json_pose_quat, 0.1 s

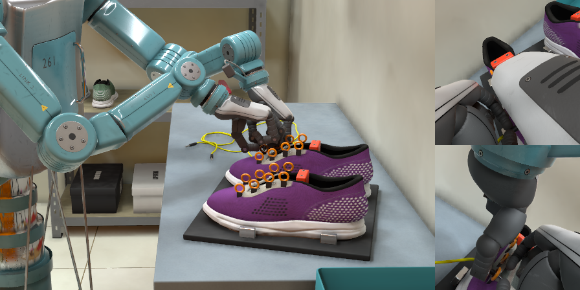R 587 15 86, 30 12 -95, 95 3 30, 7, tips 17 31 106, 18 63 108, 6 43 75. L 583 45 77, -17 -26 -95, -98 -3 18, 0, tips 18 -36 106, 20 -53 108, 7 -45 63. Base. Camera 839 -1374 555, -23 92 -31, 97 25 1
{"right": {"position": [0.587, 0.015, 0.086], "rotation": [0.068, 0.682, 0.714, 0.147], "gripper": 0.007, "thumb": [0.017, 0.031, 0.106], "index": [0.018, 0.063, 0.108], "middle": [0.006, 0.043, 0.075]}, "left": {"position": [0.583, 0.045, 0.077], "rotation": [0.152, 0.716, -0.681, 0.028], "gripper": 0.000, "thumb": [0.018, -0.036, 0.106], "index": [0.020, -0.053, 0.108], "middle": [0.007, -0.045, 0.063]}, "base": [0.000, 0.000, 0.000]}

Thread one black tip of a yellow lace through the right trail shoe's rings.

{"right": {"position": [0.587, 0.015, 0.083], "rotation": [0.070, 0.681, 0.713, 0.149], "thumb": [0.018, 0.031, 0.106], "middle": [0.007, 0.043, 0.074]}, "left": {"position": [0.583, 0.040, 0.077], "rotation": [0.152, 0.716, -0.681, 0.029], "thumb": [0.018, -0.041, 0.104], "index": [0.020, -0.048, 0.105], "middle": [0.007, -0.045, 0.062]}}
